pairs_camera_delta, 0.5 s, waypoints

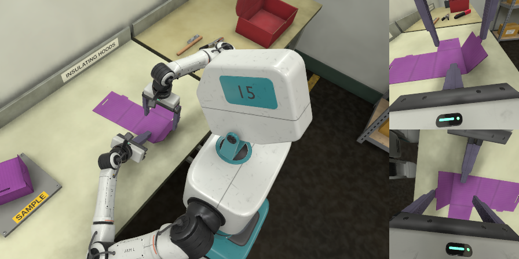R -137 -40 1226, -12 56 82, -87 -45 18, 120. L -194 21 1256, 37 -34 87, 87 45 -19, 0. Base. Camera 1077, 10 -57 -82

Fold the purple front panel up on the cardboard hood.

R: position x=-63 y=-35 z=+10 rotation rx=+0.5 ry=-0.8 rz=+1.0 grip=-1 | L: position x=-2 y=+6 z=+6 rotation rx=-1.3 ry=-0.5 rz=-0.3 | base forward=+0 left=+0 turn_left=+0.0
